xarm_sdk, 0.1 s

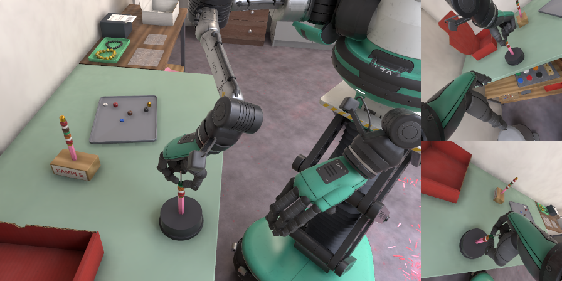R 540 -163 117, 0 4 -100, 32 -94 -4, 2, tips 18 35 106, 18 58 107, 6 44 64, -10 42 57, -22 41 52. L 437 52 147, 1 -1 -100, -86 51 -1, 96, tips 15 12 123, 21 -106 124, 4 -106 125, -13 -107 122, -28 -104 102. Camera 829 191 617, -55 -54 -64, -72 69 5
right.set_servo_cartesian([540.3, -163.5, 117.3, -177.5, -0.7, 18.9])
right.set_gripper_position(15)
right.move_thumb(17.9, 34.5, 106.1)
right.move_index(18.4, 58.0, 107.3)
right.move_middle(6.3, 44.4, 64.2)
right.move_ring(-9.9, 42.1, 57.2)
right.move_little(-21.8, 41.0, 51.8)
left.set_servo_cartesian([437.3, 52.1, 146.6, -179.5, -0.2, -120.4])
left.set_gripper_position(850)
left.move_thumb(15.1, 12.0, 123.1)
left.move_index(21.1, -105.7, 124.2)
left.move_middle(4.0, -106.2, 125.3)
left.move_ring(-12.5, -106.9, 121.5)
left.move_little(-28.1, -104.4, 102.2)

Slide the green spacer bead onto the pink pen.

right.set_servo_cartesian([540.4, -163.5, 117.2, -177.5, -0.7, 18.9])
right.set_gripper_position(0)
right.move_thumb(17.9, 35.5, 106.1)
right.move_index(18.4, 56.5, 106.8)
right.move_middle(6.2, 44.4, 64.1)
right.move_ring(-10.0, 42.3, 57.2)
right.move_little(-21.4, 41.0, 51.7)
left.set_servo_cartesian([437.3, 52.0, 146.6, -179.5, -0.2, -120.4])
